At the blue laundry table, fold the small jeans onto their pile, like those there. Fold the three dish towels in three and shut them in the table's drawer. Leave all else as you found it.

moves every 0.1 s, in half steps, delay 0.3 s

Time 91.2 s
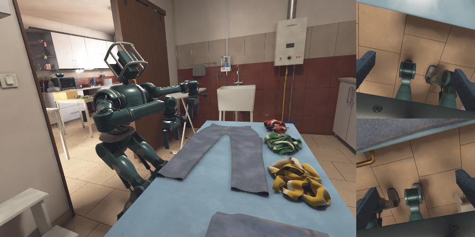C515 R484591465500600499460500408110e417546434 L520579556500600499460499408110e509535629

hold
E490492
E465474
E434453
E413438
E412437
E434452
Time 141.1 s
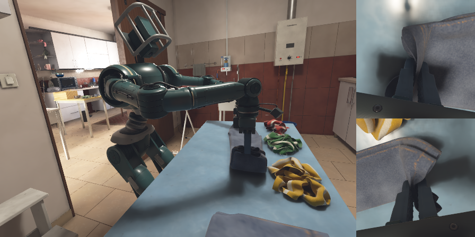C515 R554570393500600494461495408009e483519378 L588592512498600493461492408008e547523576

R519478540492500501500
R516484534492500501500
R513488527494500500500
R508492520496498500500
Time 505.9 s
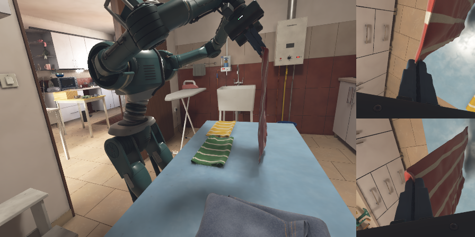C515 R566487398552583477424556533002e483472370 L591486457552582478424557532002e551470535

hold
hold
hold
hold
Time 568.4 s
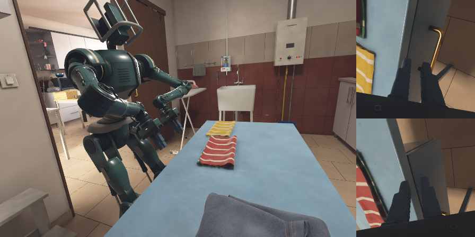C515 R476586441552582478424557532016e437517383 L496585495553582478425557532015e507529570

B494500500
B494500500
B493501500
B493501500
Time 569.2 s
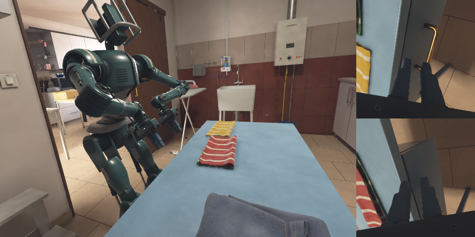C515 R472585443552582478424557532016e433517385 L492585498553582478425557532015e503529572

B490500500
B490501500
B490501500
B489501500
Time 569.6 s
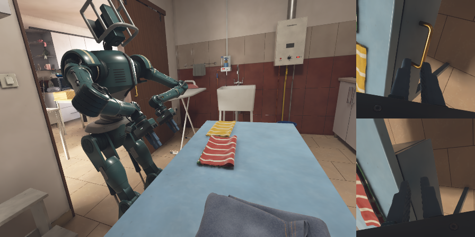C515 R468585445552582478424557532016e429517387 L488585499553582478425557532015e499529574

B489501500
B489501500
B490501500
B490501500
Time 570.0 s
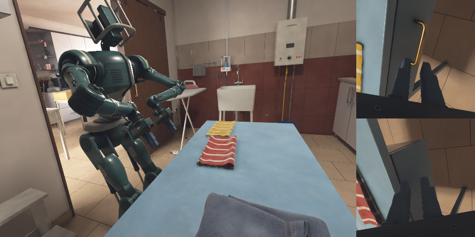C515 R464585447552582478424557532016e425517389 L484585502553582478425557532015e495529576

B490501500
B490501500
B490501501
B491501501
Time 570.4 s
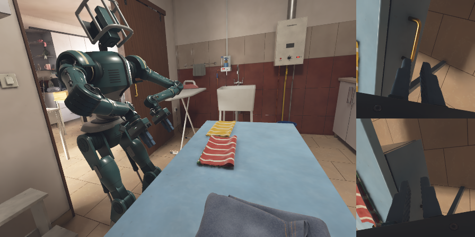C515 R460585449552582478424557532016e421517391 L480585504553582478425557532015e491529578

B492500500
B492500499
B493501500
B494501500
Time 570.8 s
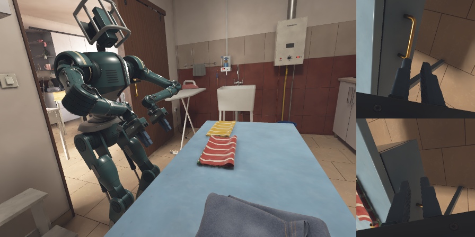C515 R457585452552582478424557532016e418517393 L477585506553582478424557532015e487529580

B494500500
B495500500
B496500500
B497501500
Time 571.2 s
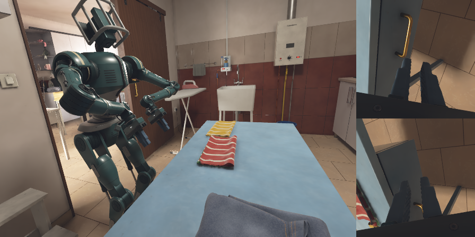C515 R454585453552582478424557532016e415517394 L474585507553582478424557532015e485529582

hold
B499500500
hold
hold
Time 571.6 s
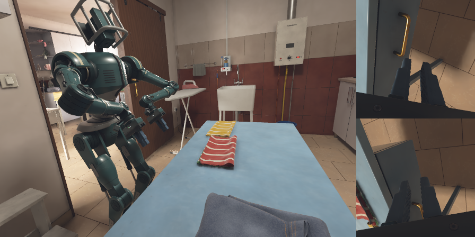C515 R453585454552582478424557532016e414517395 L473585508553582478425557532015e484529582

hold
hold
hold
hold
hold
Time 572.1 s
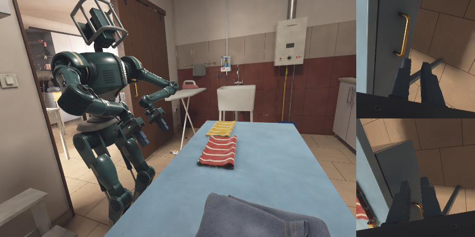C515 R453585453552582478424557532016e414517395 L473585508553582478425557532015e483529582

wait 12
E505487
E513462
E520439
E522433
E517450
hold
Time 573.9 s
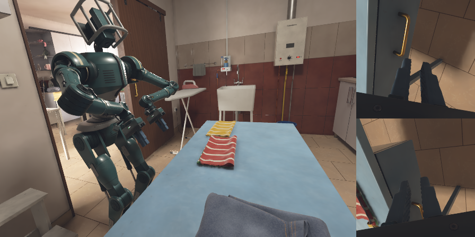C515 R453585453552582478424557532016e414517395 L473585508553582478425557532015e483529582

hold
hold
hold
hold
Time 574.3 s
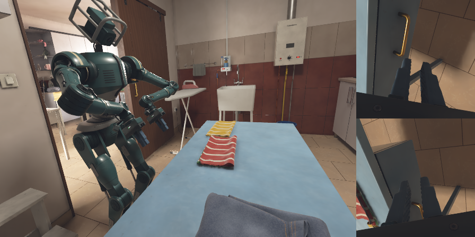C515 R453585453552582478424557532016e414517395 L473585508553582478425557532015e483529582

hold
E499500
E489500
E467501
E437502
E406503
E379504
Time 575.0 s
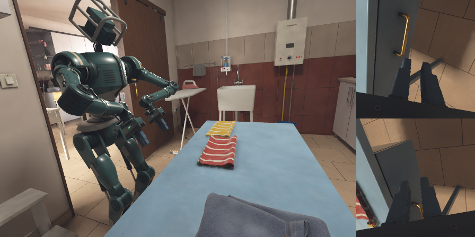C515 R453585453552582478424557532016e414517395 L473585508553582478425557532015e483529582

E359505
E345506
E342506
E347505
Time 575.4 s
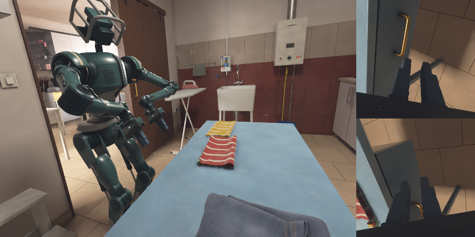C515 R453585453552582478424557532016e414517395 L473585508553582478425557532015e483529582

E362504
E385504
E415503
E449502
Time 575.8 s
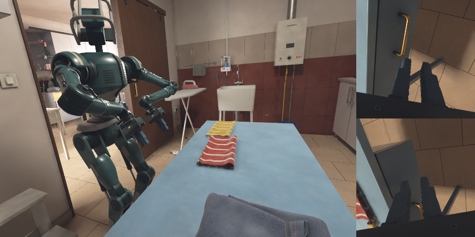C515 R453585453552582478424557532016e414517395 L473585508553582478425557532015e483529582

hold
hold
hold
hold
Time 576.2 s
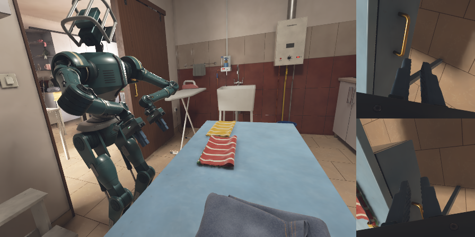C515 R453585453552582478424557532016e414517395 L473585508553582478425557532015e483529582

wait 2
E501500
E512499
E535499
E566498
E597497
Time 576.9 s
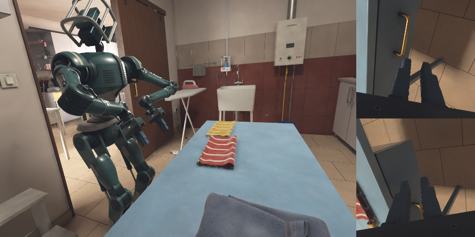C515 R453585453552582478424557532016e414517395 L473585508553582478425557532015e483529582

E624496
E644495
E656494
E658494
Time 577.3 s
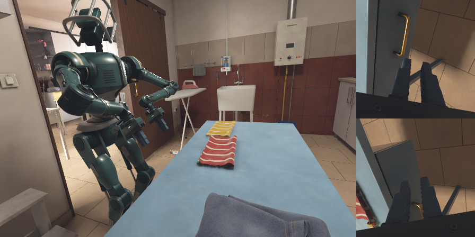C515 R453585453552582478424557532016e414517395 L473585508553582478425557532015e483529582

E652495
E635496
E612496
E582497
